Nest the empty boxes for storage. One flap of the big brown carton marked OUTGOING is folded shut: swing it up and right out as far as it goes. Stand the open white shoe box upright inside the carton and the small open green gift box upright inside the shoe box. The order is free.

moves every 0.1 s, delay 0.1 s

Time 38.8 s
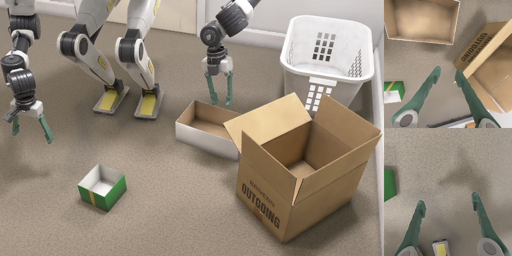C541 R352748525488599502403488519124e338675608 L528716534515596478584476451040e573624597

L471520482502514498500e473543479
L468524478502515497500e472542476
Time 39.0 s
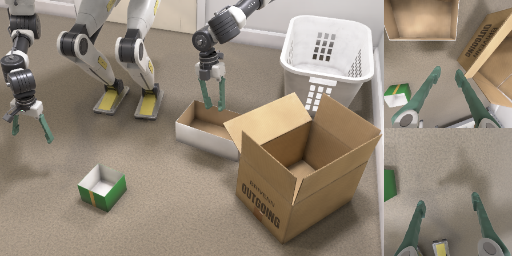C541 R351748525488599502403488519124e338675608 L521719530515596478578475442040e570632591

L467526476502516497500e477529465
L467526477503517497500e482522463
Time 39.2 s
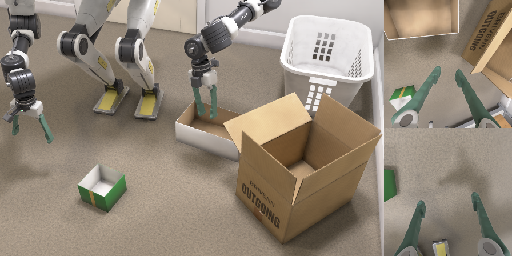C541 R351748525488599502403488519124e338675608 L514725526514596477570474433040e563641586

L465525479503517497500e478523470
L462524480502517496500e474525478
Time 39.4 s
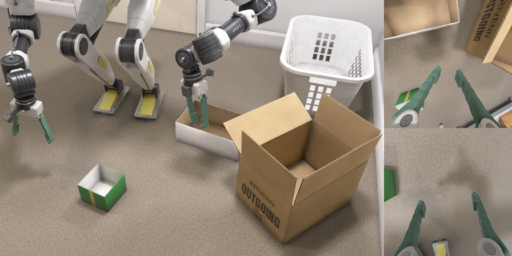C541 R351748525488599502403488519124e338675608 L507731520514596478559474424040e559646578

L461522482502517496500e474523481
L459521484502517497500e475517477
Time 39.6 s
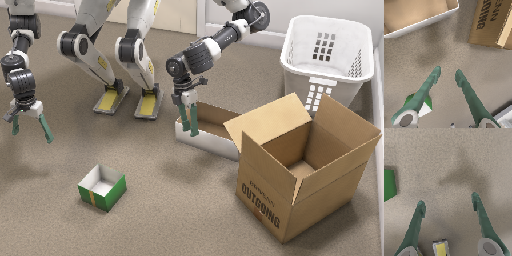C541 R351748525488599502403488519124e338675608 L499736516515596477548473416040e552652572

L457519486502517497500e476513471
L456517488502517497500
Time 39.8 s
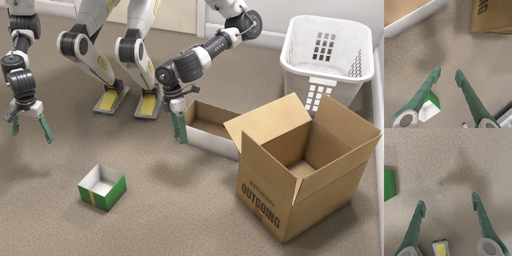C541 R351748525488599502403488519124e338675608 L490741512514596477536473410040e546657567

L455515490502517497500
L454515492502517497500
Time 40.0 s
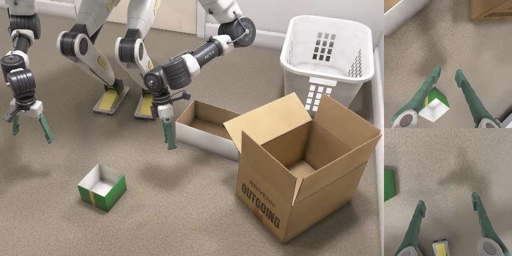C541 R351748525488599502403488519124e338675608 L480745510514596477523474406040e539660561

L454514494502517497500
L453512495502517497500
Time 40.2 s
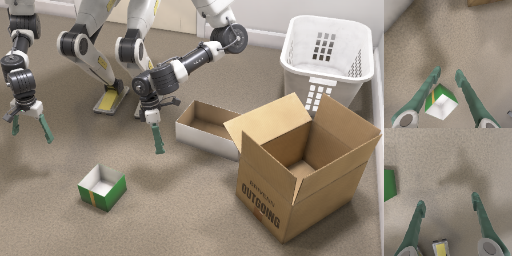C541 R351748525488599502403488519124e338675608 L470749508514596477509475404040e532662554

L453512496502517497500
L453513496502517497500
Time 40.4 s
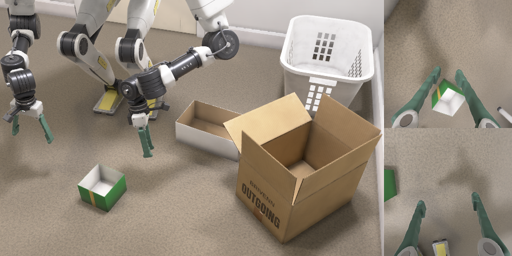C541 R351748525488599502403488519124e338675608 L459752507514596476496477403040e524664549

L453514496502517497500
L453514497503518496500
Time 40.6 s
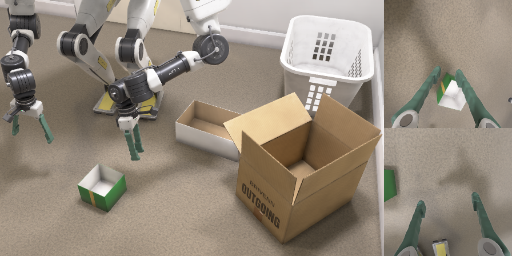C541 R351748525488599502403488519124e338675608 L449755506513596476483478404040e515665543

L455516497503517496500e454496473
L460518497502516497500
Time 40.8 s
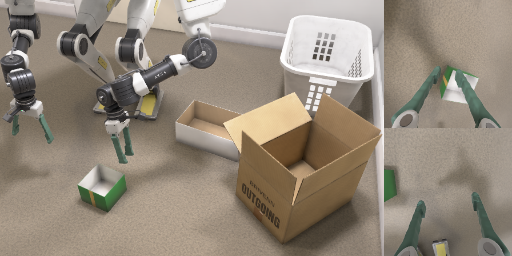C541 R351748525488599502403488519124e338675608 L438758506513596476469481407040e505665537

L472517497502512498500
L484514499501507499500
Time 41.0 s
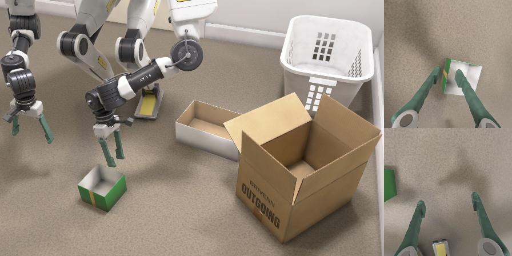C541 R351748525488599502403488519124e338675608 L429762505513596476457483411040e495663532

L493508500500504500500
hold
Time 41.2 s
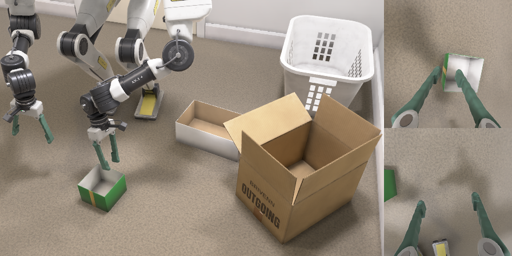C541 R351748525488599502403488519124e338675608 L425765505513596476452485414040e490662530

hold
hold
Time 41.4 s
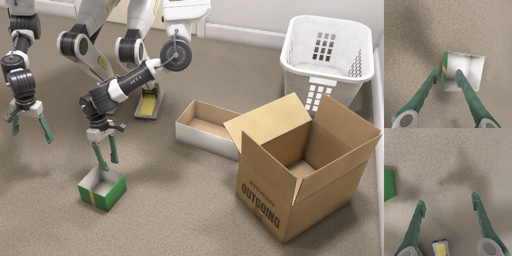C541 R351748525488599502403488519124e338675608 L425766505513596475450485415040e489662529

hold
hold
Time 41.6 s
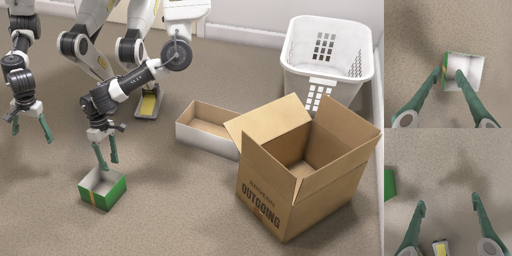C541 R351748525488599502403488519124e338675608 L425766505513596475450485415040e489662529

L501506500
L501514500
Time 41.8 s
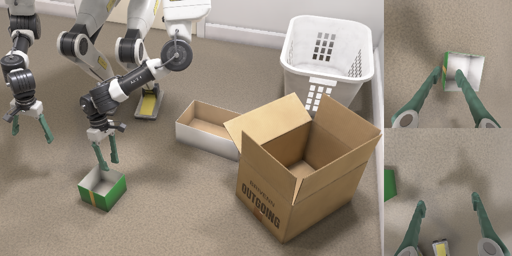C541 R351748525488599502403488519124e338675608 L425766505512596475450485415040e490662529

L500522499
L500527499500500500460
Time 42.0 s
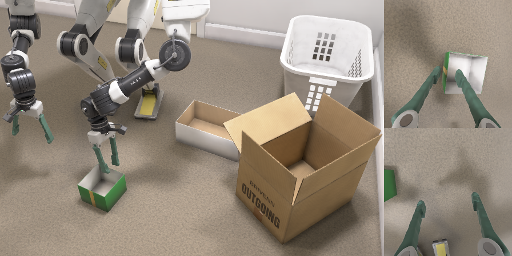C541 R351748525488599502403488519124e338675608 L425770505513596475450485415040e489662529

L500523500
L501516500500500501500
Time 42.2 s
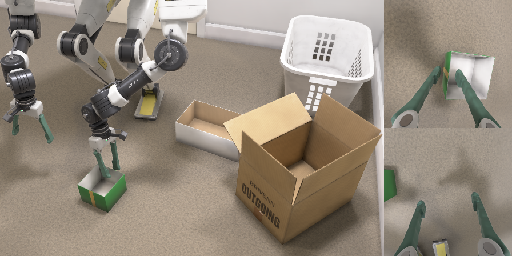C541 R351748525488599502403488519124e338675608 L425776505513596476450485415039e485662529

L500508500
L500502500
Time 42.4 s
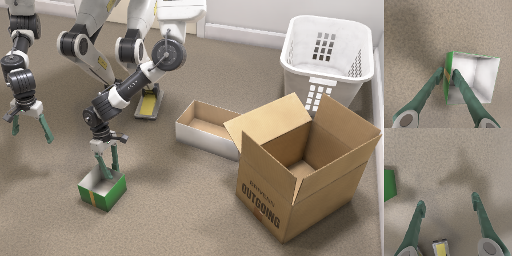C541 R351748525488599502403488519124e338675608 L425779505513596476450485415017e484662530

hold
hold
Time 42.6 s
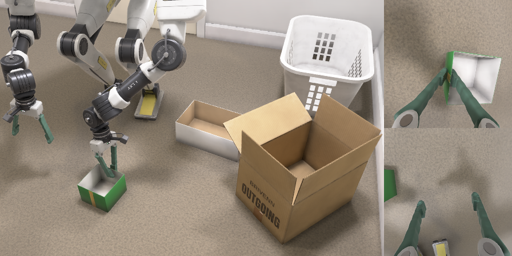C541 R351748525488599502403488519124e338675608 L425779505512596476450485415002e483662530

hold
L500499500
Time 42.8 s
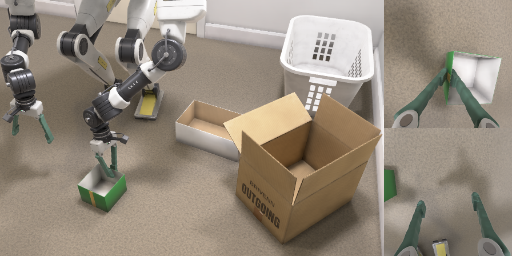C541 R351748525488599502403488519124e338675608 L425780504512596476450485415002e484662530

L500493500
L502485500500499500500
